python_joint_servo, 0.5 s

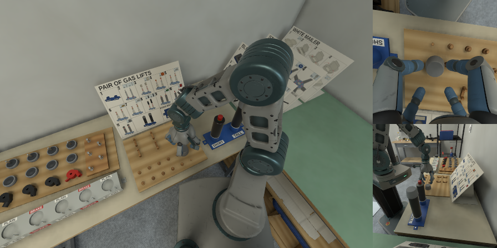R joints 24 -86 16 132 1 32 -18, 347 187 96, 1 -1 -100, 17 99 0, 67, tips 0 -43 158, 44 0 157, 0 43 158, -43 0 157. Torso joints 587. Base. Head 1 57. Camera 10 164 786, 55 1 -84, 2 -100 0
arm.servo_j([0.411, -1.504, 0.274, 2.311, 0.012, 0.557, -0.314])
arm.gripper.move(0.067)
arm.move_thumb(0.000, -0.043, 0.158)
arm.move_index(0.044, 0.000, 0.157)
arm.move_middle(0.000, 0.043, 0.158)
arm.move_ring(-0.043, 0.000, 0.157)
torso.move(0.587)
base.move(0.000, 0.000, 0.000)
head.move(0.018, 0.993)

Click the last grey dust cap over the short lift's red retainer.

arm.servo_j([0.413, -1.485, 0.401, 2.321, -0.008, 0.417, -0.326])
arm.gripper.move(0.068)
arm.move_ring(-0.044, 0.000, 0.157)
head.move(0.016, 0.993)
